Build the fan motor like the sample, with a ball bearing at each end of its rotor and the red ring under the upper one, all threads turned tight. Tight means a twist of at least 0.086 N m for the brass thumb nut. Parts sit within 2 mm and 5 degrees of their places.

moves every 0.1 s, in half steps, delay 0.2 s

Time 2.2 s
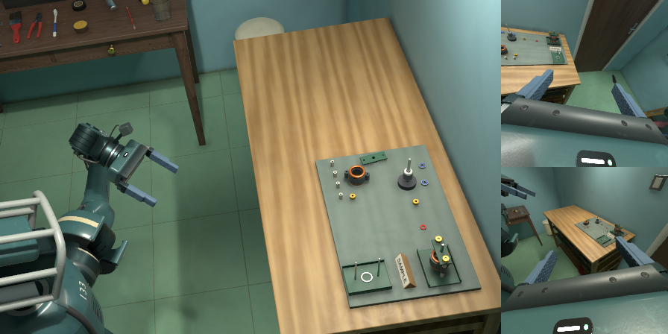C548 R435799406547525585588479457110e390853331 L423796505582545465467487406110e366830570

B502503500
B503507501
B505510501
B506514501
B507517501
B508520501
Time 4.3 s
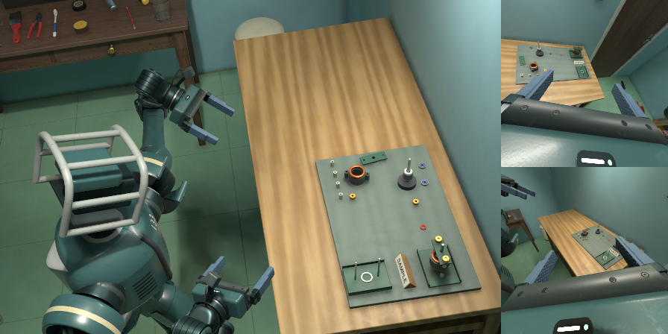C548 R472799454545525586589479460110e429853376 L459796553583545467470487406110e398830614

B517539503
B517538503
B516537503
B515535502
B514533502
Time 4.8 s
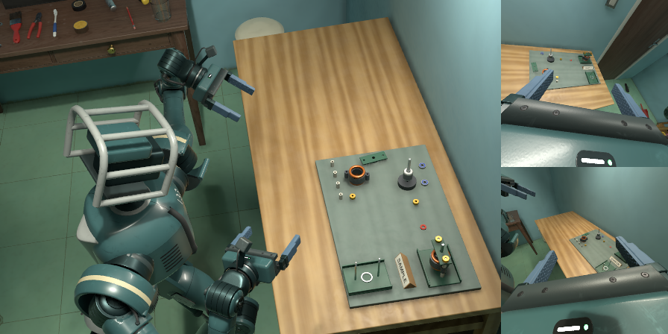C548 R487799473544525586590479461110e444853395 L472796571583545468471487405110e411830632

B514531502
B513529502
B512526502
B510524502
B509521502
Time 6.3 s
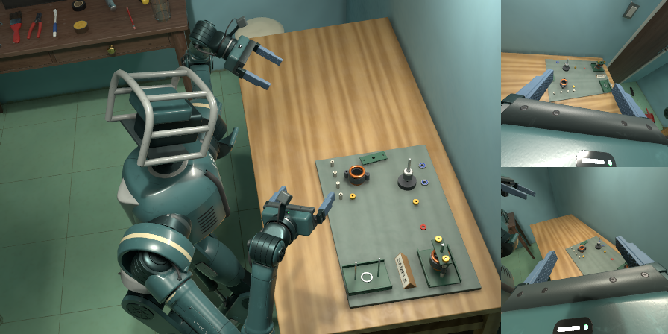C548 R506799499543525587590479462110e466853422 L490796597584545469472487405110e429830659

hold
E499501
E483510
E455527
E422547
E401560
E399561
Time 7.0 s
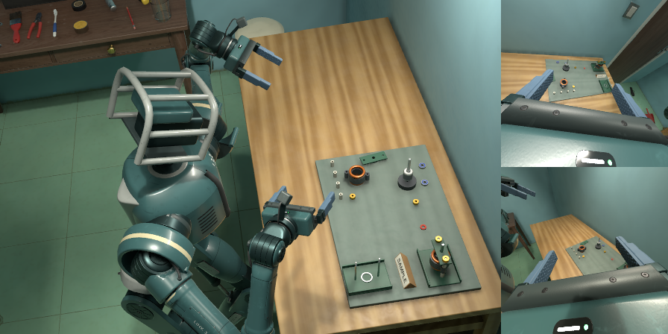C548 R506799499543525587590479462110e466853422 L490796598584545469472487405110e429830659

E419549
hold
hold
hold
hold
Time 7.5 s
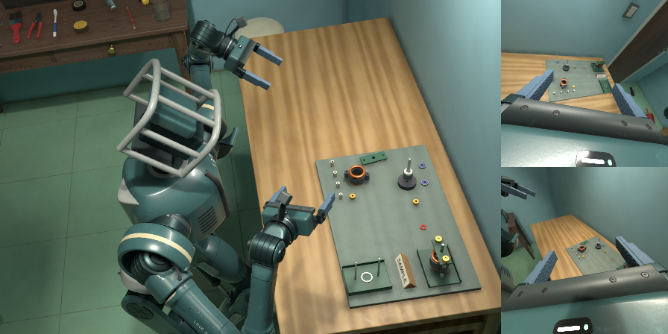C548 R506799499543525587590479462110e466853422 L490796597584545469472487405110e429830659

hold
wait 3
L508498500
L526496503502504504500
L548494503504506508500
L570498506504508510500
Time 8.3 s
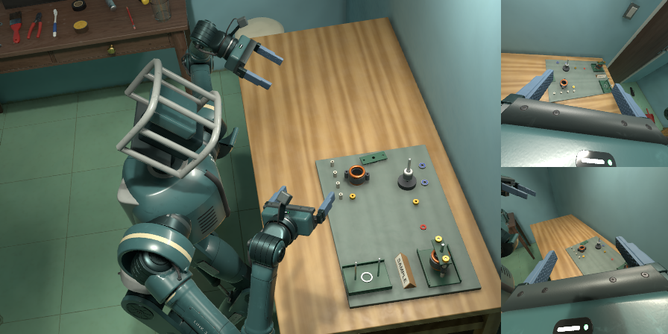C548 R506799499543525587590479462110e466853422 L491796598583546469472487405110e429829659

L594506506504508512500
L614522509508508514500e550466499
L632546509510508518500
L642572509512506520500
L644602509515504522500
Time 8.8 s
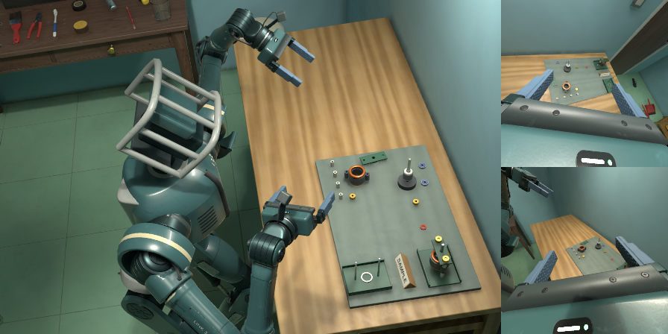C548 R506799499543525587590479462110e466853422 L514798599575557465466488407110e440822660

L634626511517504522500
L616644513519504522500
L594650514520504520500
L570642514520504518500
L546620511518504516500
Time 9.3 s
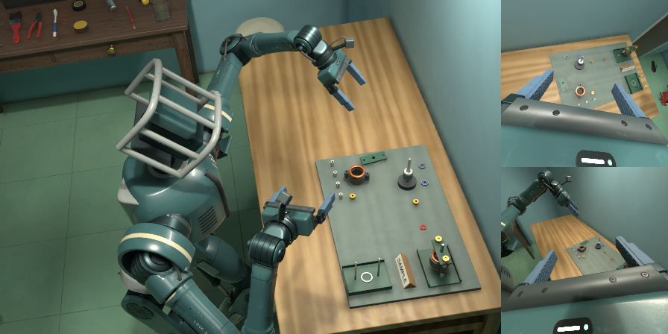C548 R506799499543525587590479462110e466853422 L548828601559576471463494407110e460820658

L528590509514504512500
L514554506
L506522502502500502500
hold
hold
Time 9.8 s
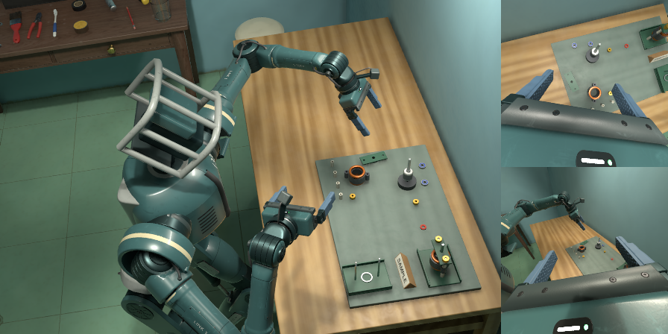C548 R506799499543525587590479462110e466853422 L558853603549584478460500408110e469824655

hold
L508482500
L522472499500500500460
L544506495500500500460
L562554491500500500460
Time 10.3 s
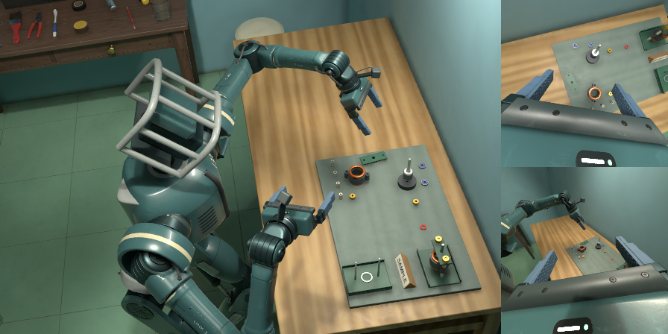C548 R506799499543525587590479462110e466853422 L559850603549584478460500408110e470824654

L568582492502500500460
L570582492502498498460e545540469
L570582492500498498465e547538465
L570584494e543538463
L570582494
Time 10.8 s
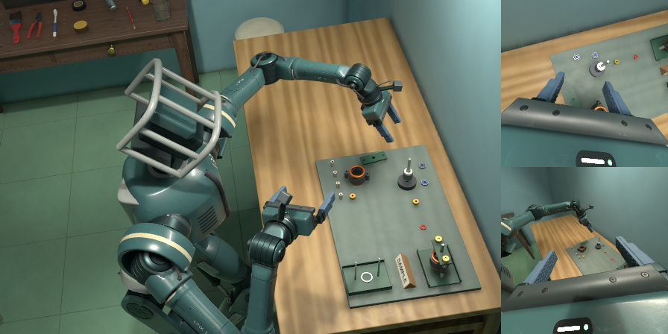C548 R506799499543525587590479462110e466853422 L574863601549584479460500408073e481831648

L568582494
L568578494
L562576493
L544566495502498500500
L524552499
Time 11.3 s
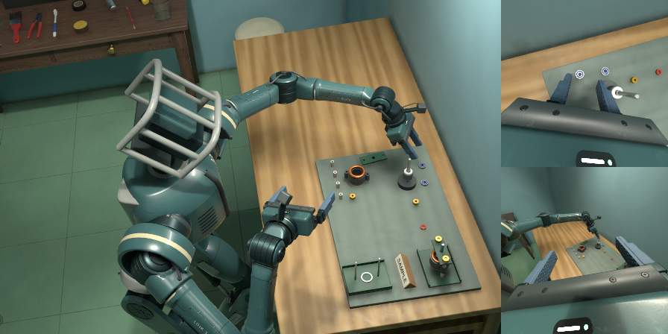C548 R506799499543525587590479462110e466853422 L594887599549584478461500408047e494841635

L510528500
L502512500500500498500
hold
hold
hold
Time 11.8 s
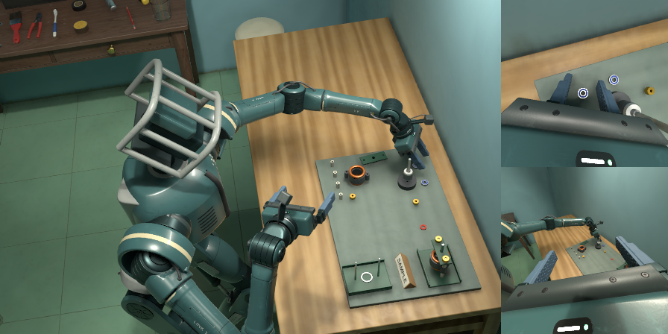C548 R506799499543525587590479462110e466853422 L599896598550584479461500408047e499845628

L484490504
L466482507
L458494507
L462510503
L476514499
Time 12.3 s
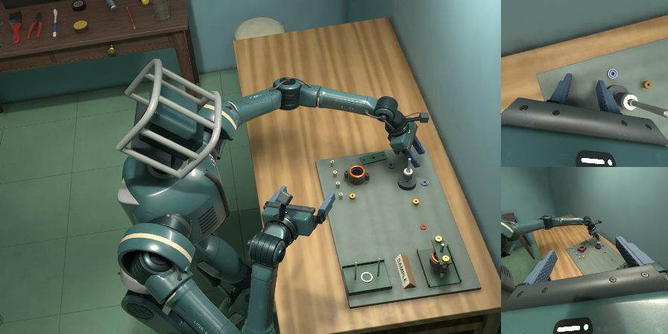C548 R506799499543525587590479462110e466853422 L594894599550584480462501408047e496844632

hold
hold
hold
L486484504
L468472507500504502500
L450486507500514502500
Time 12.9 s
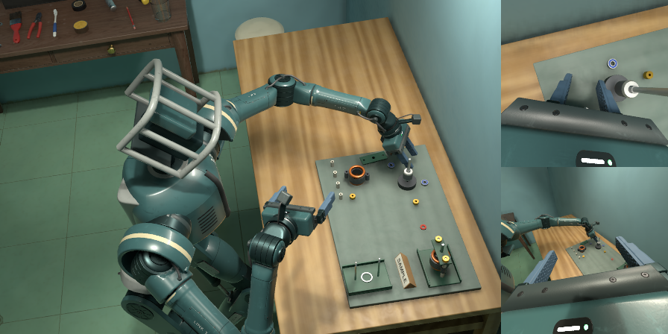C548 R506799499543525587590479462110e466853422 L590896599550584479461500408047e492844636

L442512501502524504500
L452520499502522504500
L466514499500516504500
L480508500500510502500
L492504500
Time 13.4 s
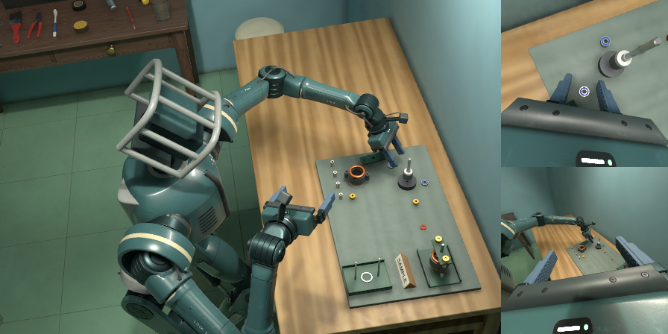C548 R506799499543525587590479462110e466853422 L578895600545585474450500413047e484841644

hold
hold
L500502500500500500490
L500504500
L500508500
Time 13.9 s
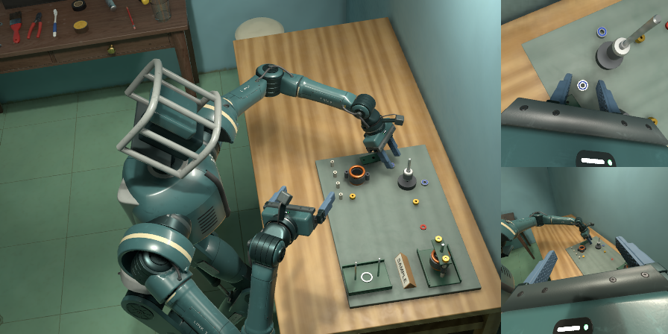C548 R506799499543525587590479462110e466853422 L576896600543586472446500416047e483841645

L498510500
L498512500
L500512500
L500510500
L500508500
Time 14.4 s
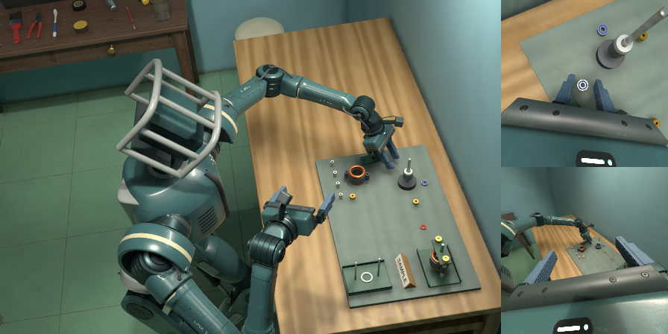C548 R506799499543525587590479462110e466853422 L576898600543586472446500416037e483841645

L500508500
L500508500
L500508500
L500508500
L500508500
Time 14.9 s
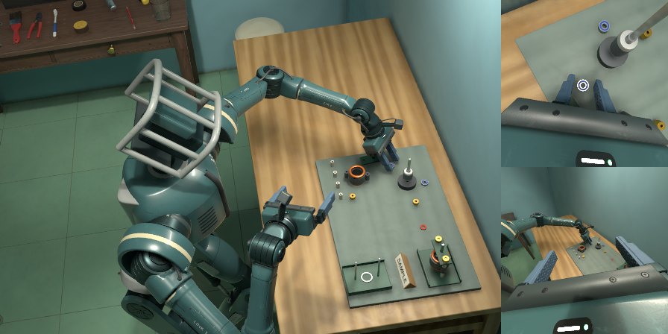C548 R506799499543525587590479462110e466853422 L576900600543586472446500416037e483842644

L500506500
L500500500
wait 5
L500498500
L500496500500500500480
hold
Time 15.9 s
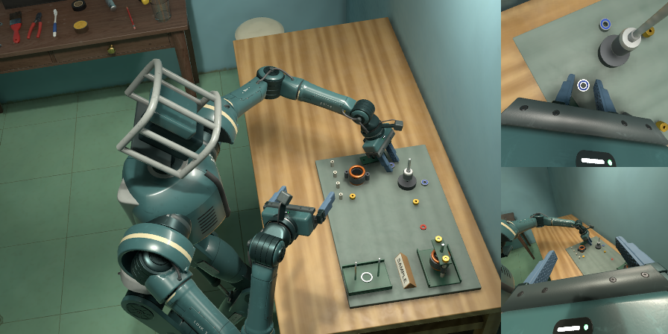C548 R506799499543525587590479462110e466853422 L576901600543586472446500416037e483842644

L500498500
hold
hold
hold
L500500500500500500495
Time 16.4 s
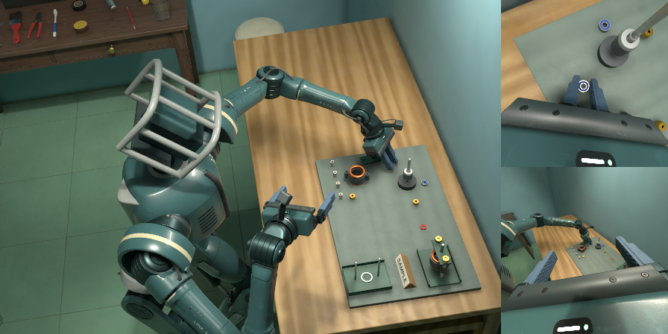C548 R506799499543525587590479462110e466853422 L576901600543586472446500416020e483842644

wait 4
L498474492500502500500
L494450480500506500500
L483448448500514500500
L472464417500522500500
L468474397500526500500
L466480395498526502500
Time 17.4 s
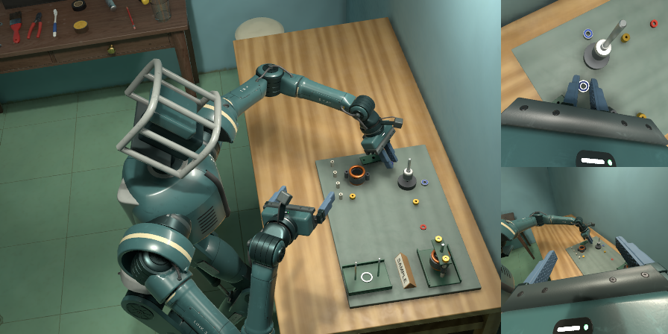C548 R506799499543525587590479462110e466853422 L574893595542586470442500419020e483840645

L466482393498528502500
L466480395500528500500
L464480395500528500500
L464482395498528500500
L464482395498528500500
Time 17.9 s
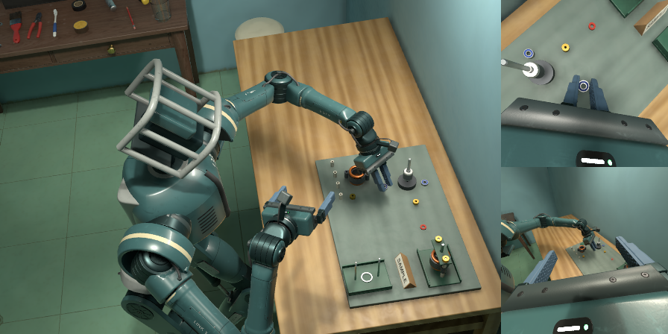C548 R506799499543525587590479462110e466853422 L564887565532586460422500437020e489843639

L464482395500528502500
L464480395500528502500e543502445
L464480395500526500500
L464480397500526500500
L464482397498528500500
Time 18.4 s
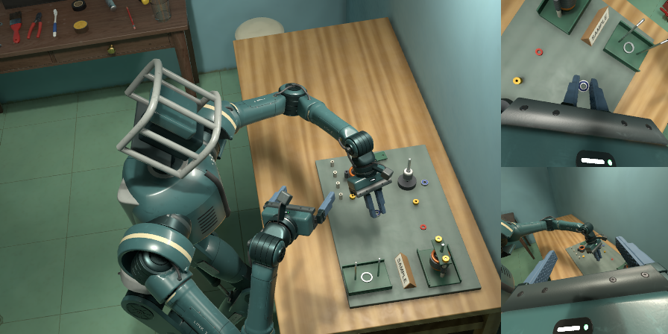C548 R506799499543525587590479462110e466853422 L554881537521586453409500459020e500846627

L466480399498528500500
L466482403500526500500
L472484421500520500500
L481490446500514500500
L491494472498508500500
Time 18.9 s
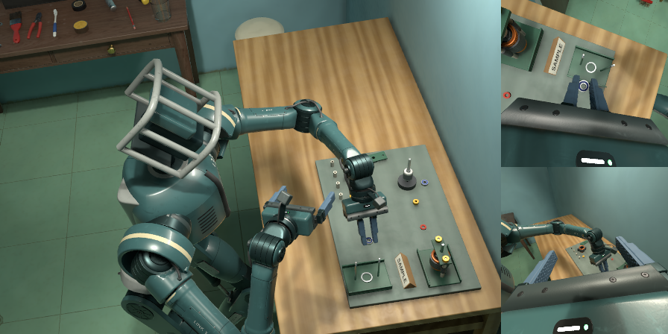C548 R506799499543525587590479462110e466853422 L544876511509586450402500482020e509846608

L496498490
hold
hold
L500504484
L501510468
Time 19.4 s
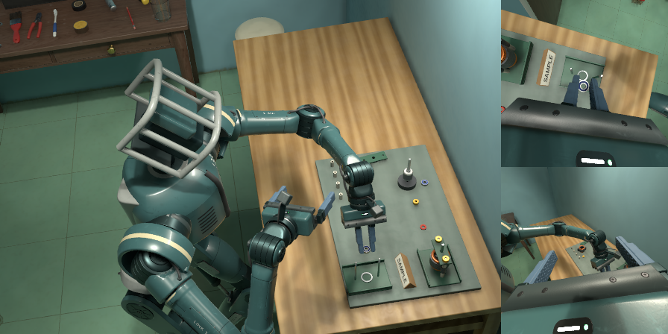C548 R506799499543525587590479462110e466853422 L542875506506586449401500487020e511846602

L501512464502500500500
L501512470
L500524482
L500540494
L500550500
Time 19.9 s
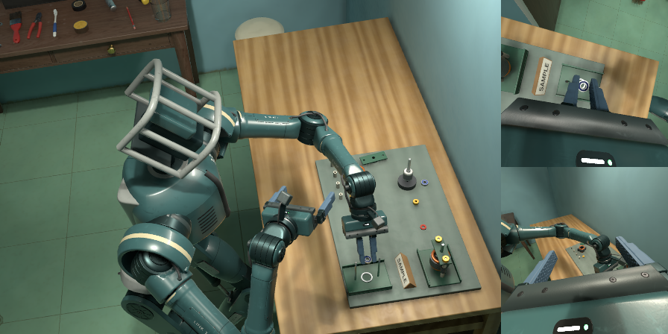C548 R506799499543525587590479462110e466853422 L542878498506586449401500487020e513846596

L500554502
L500552502
L500548502
L500538502
L500528500
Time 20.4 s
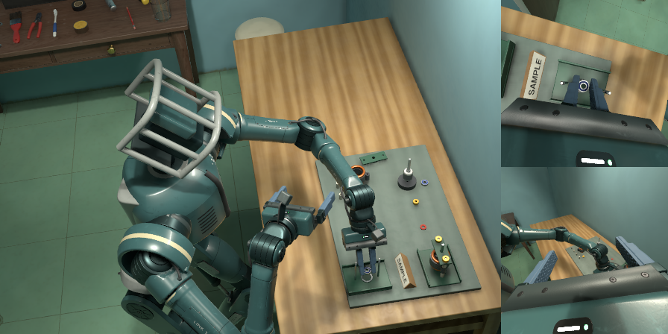C548 R506799499543525587590479462110e466853422 L542891498506586449401500487020e511852596

L498516500
hold
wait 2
L502500500
L502502502
L502506502
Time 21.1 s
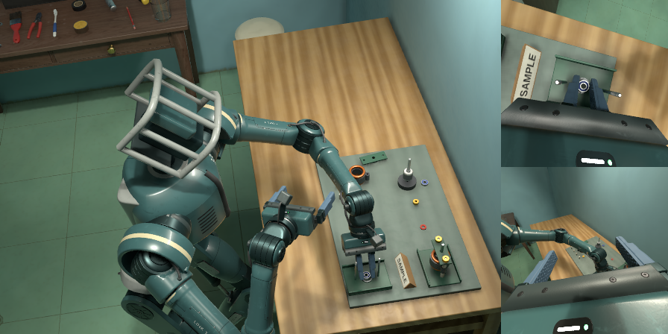C548 R506799499543525587590479462110e466853422 L542896498506586449401500487020e509855596

L500508502
L500506500
L500506500
L500508500
L500510502
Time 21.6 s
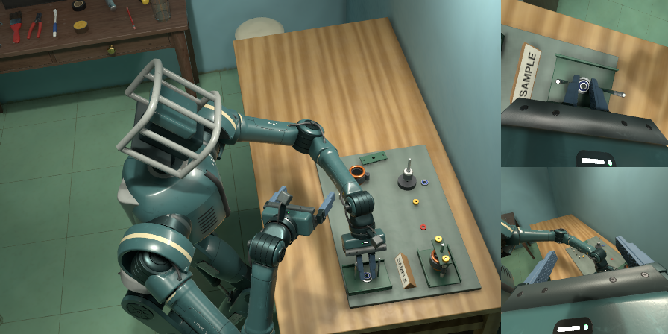C548 R506799499543525587590479462110e466853422 L542897498506586449401500487020e509855596

L500512502
hold
L500500500
hold
L500500500500500500500
hold
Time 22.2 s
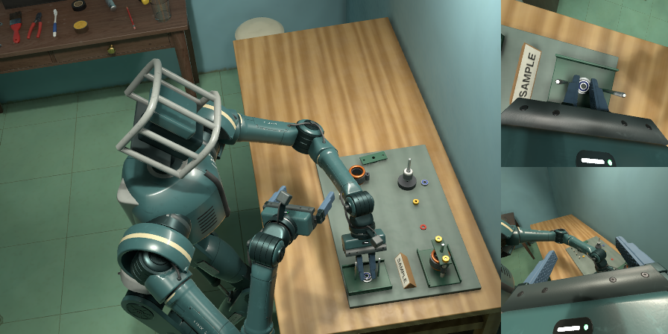C548 R506799499543525587590479462110e466853422 L543898498506585448401500487020e509855596

hold
hold
L500498502
L500494502
L498494502
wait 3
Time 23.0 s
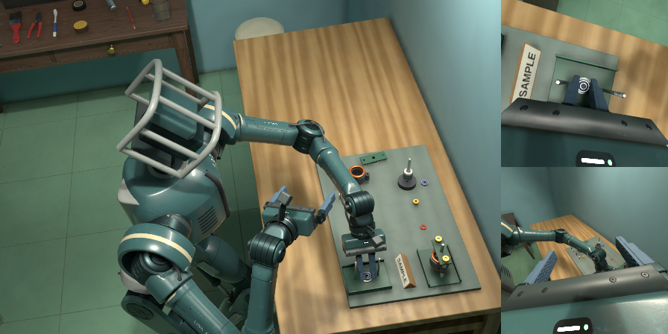C548 R506799499543525587590479462110e466853422 L542898499506586449401500487020e509855596

L498496500
L498502500500500500500
L500506500
L500510500502500500500
L500512500
L500514500
L500500500500500500500
hold
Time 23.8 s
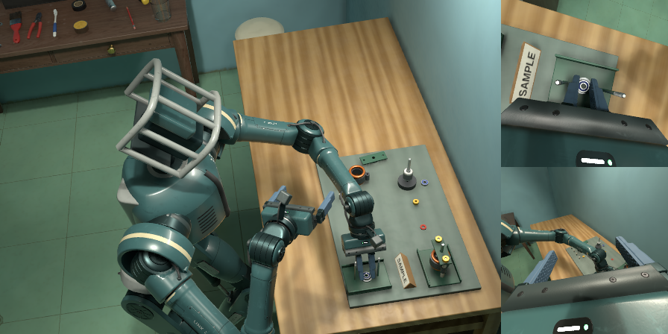C548 R506799499543525587590479462110e466853422 L542898499506586449401500487020e509855596

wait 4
L500498500
L500494500
hold
L498494502
hold
hold
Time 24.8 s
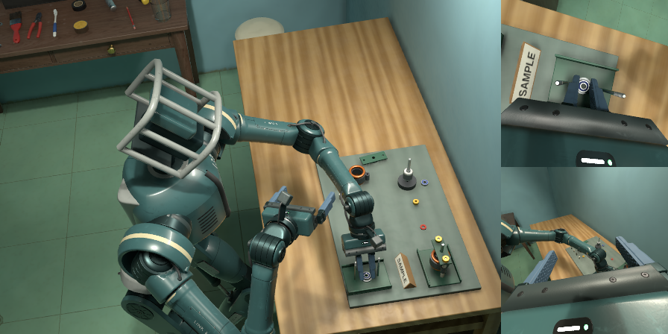C548 R506799499543525587590479462110e466853422 L542898499506586449401500488020e509855596

hold
L500496500
L500502500
L500506500
L500508500500500502500
L500512500
L500514500
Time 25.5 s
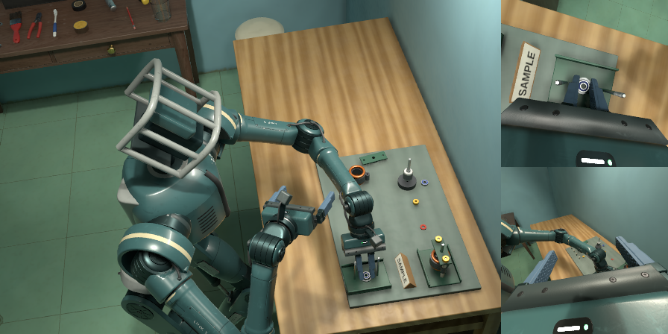C548 R506799499543525587590479462110e466853422 L542898499506586449401500488020e509855596

L500500500500500500500
hold
hold
hold
hold
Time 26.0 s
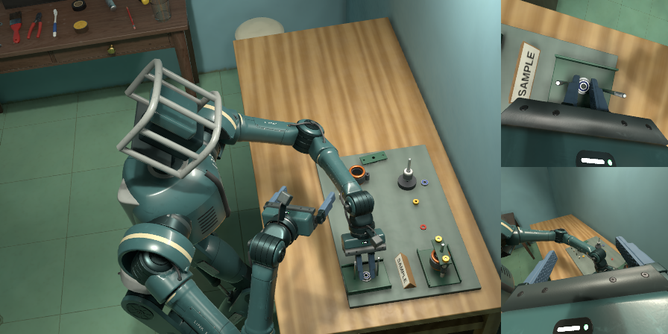C548 R506799499543525587590479462110e466853422 L542898499506586449401499488020e509855597

hold
L500500500500500500510
L500500500500500500507
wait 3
L500498502
L500494500
L500490500
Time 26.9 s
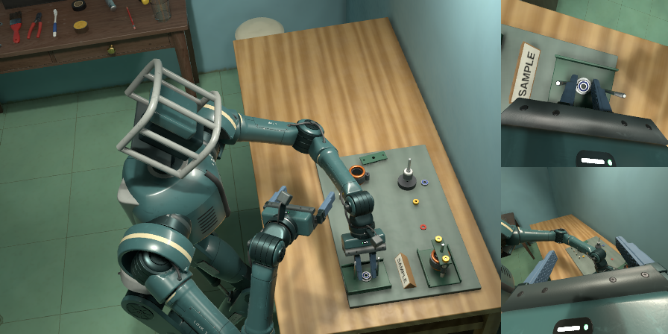C548 R506799499543525587590479462110e466853422 L542897499506586449401499488027e509855596

L500490500
L500492500
hold
hold
L500500500500500500483
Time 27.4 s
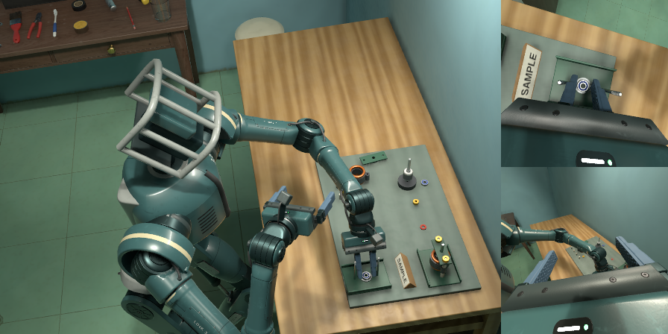C548 R506799499543525587590479462110e466853422 L542896499506586449401499488027e509854597

hold
hold
hold
L500502500
hold
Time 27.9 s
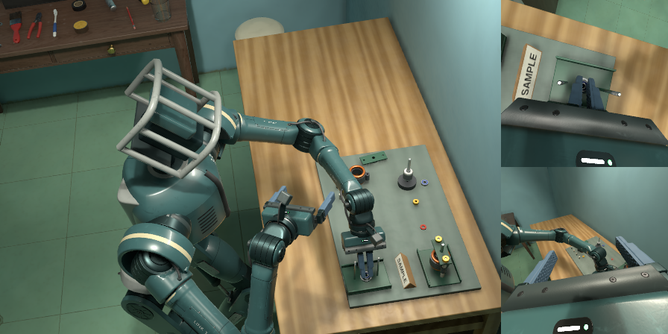C548 R506799499543525587590479462110e466853422 L542895499506586449401499488009e509854597

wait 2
L500502500
L500506500
L500508500
L500510500
L500514500
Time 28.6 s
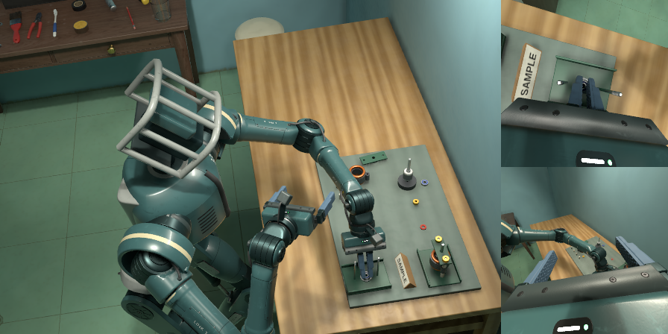C548 R506799499543525587590479462110e466853422 L542896499506586449401499488009e509855597

L500518500
L500524498
L500528498
L500532498
L500536498
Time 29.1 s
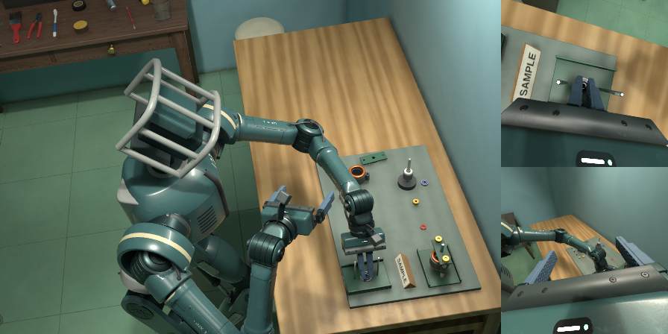C548 R506799499543525587590479462110e466853422 L542897499506585448401500488009e509855597

L500538498
L500544498
L500548496
L502504500502500502500
hold
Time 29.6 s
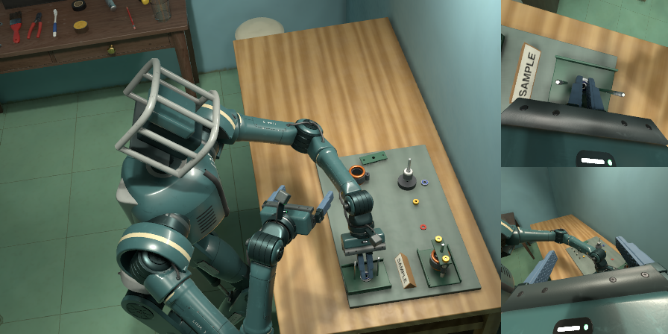C548 R505799499543525587590478462110e466853422 L542897499507585447401500488009e509856597

hold
hold
hold
hold
L494482520504498502500
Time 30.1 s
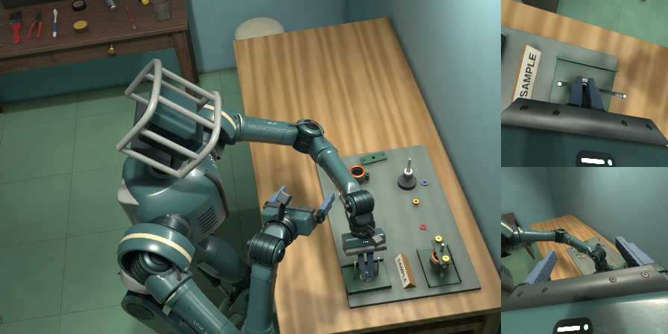C548 R506799499543525587590479462110e466853422 L543897498506585448401500488010e509855596

L491462540504494502500
L492460568502482500500
L490476590502472500526
L488492600502464502500
L486500600502462502500
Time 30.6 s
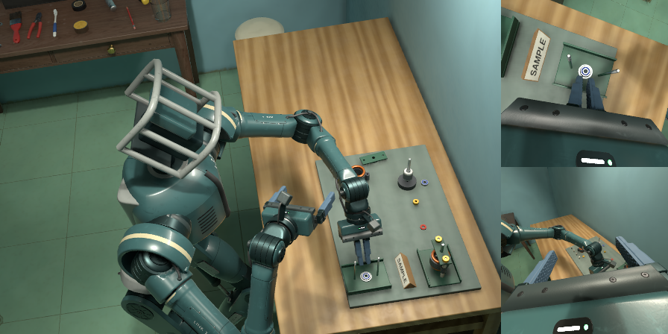C548 R506799499543525587590479462110e466853422 L541891509510586450402499479009e508853604

L486504600502462502500
L486502600502462502500
L486504600504460502500
L486504600504460502500
L486504602504462502500
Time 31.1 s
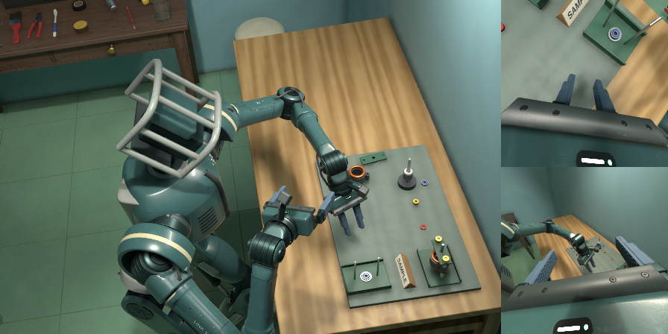C548 R506799499543525587590479462110e466853422 L537891536525587458416498446035e497850627

L486504602502462502500
L486502602502462502500
L486502602504462502500
L486502602504462502500
L484504602504460502500
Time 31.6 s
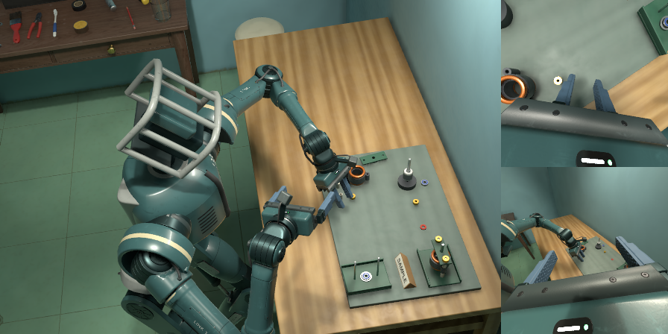C548 R506799499543525587590479462110e466853422 L533892563536588471440498420035e481842645

L484504600502462502500
L484502594502464502500
L486500578502470502500
L491500556502478502500
L495502530502488500500
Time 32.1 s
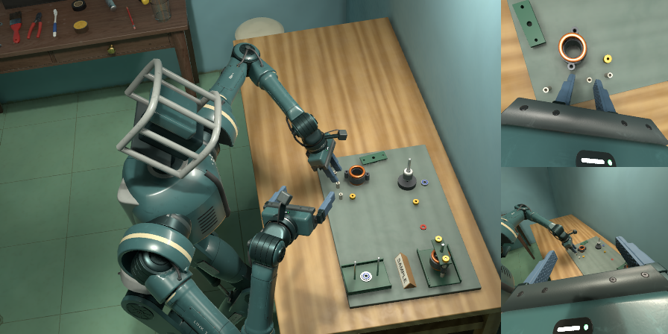C548 R506799499543525587590479462110e466853422 L529893589542590486471499404035e465828656

hold
L500500502
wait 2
L500518502500502500490
L500534502500502498500
L500538502
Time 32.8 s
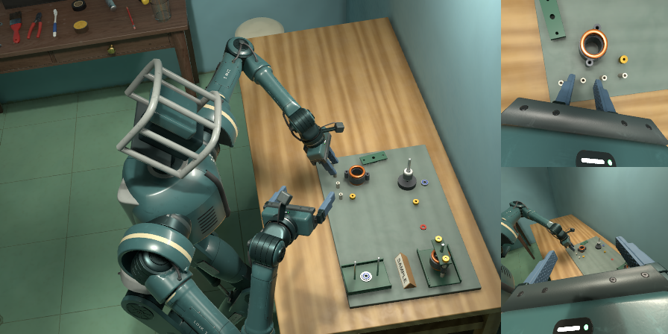C548 R506799499543525587590479462110e466853422 L529893594543590490478500402035e461823657

L502530502
L500518500
hold
L500500500
L500500500502500500481
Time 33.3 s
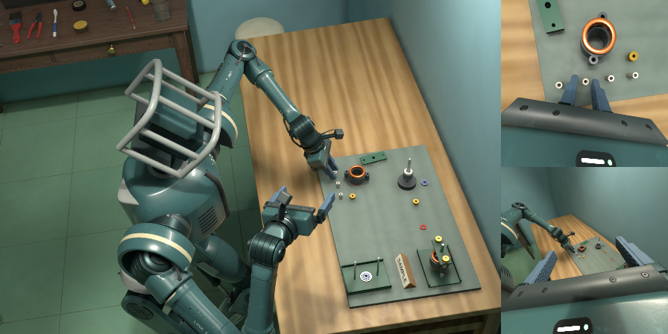C548 R506799499543525587590479462110e466853422 L529900595543590490478500403025e462825657

hold
L500500500500500500500
hold
hold
hold
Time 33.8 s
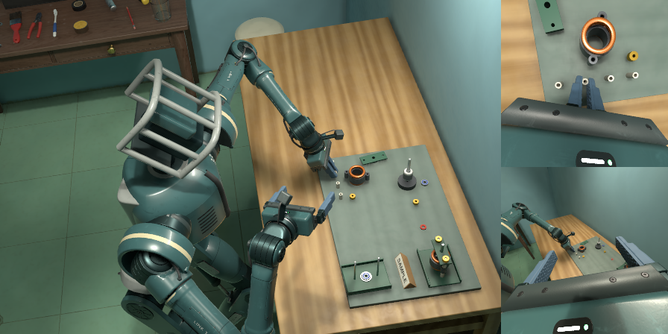C548 R506799499543525587590479462110e466853422 L529900595543590490478500403010e462826657

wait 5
L500502502
hold
hold
L500472500
L500446492500504500500
L503438458500516500500
L506450422500528500500
L510466402498536500500
